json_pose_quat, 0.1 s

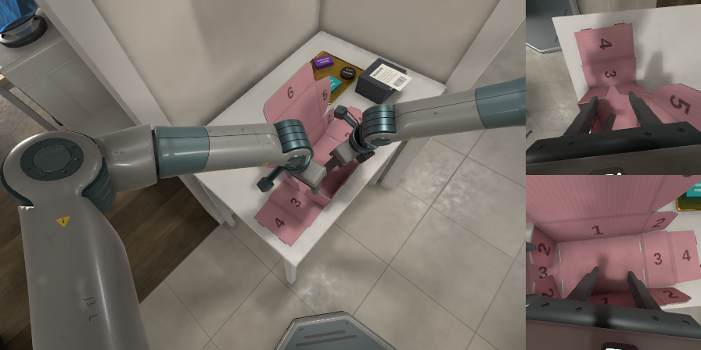R 679 -96 837, 27 14 -95, 46 -89 0, 68. L 604 26 888, 16 -17 -97, 74 67 0, 72. Base. Camera 288 115 1539, 48 2 -88, -14 -99 -10
{"right": {"position": [0.679, -0.096, 0.837], "rotation": [0.035, -0.960, -0.231, -0.151], "gripper": 0.068}, "left": {"position": [0.604, 0.026, 0.888], "rotation": [0.106, 0.402, 0.909, -0.045], "gripper": 0.072}, "base": [0.000, 0.000, 0.000]}

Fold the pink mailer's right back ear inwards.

{"right": {"position": [0.735, -0.130, 0.843], "rotation": [0.047, -0.953, -0.225, -0.197], "gripper": 0.045}, "left": {"position": [0.604, 0.027, 0.879], "rotation": [0.103, 0.402, 0.909, -0.045], "gripper": 0.073}}
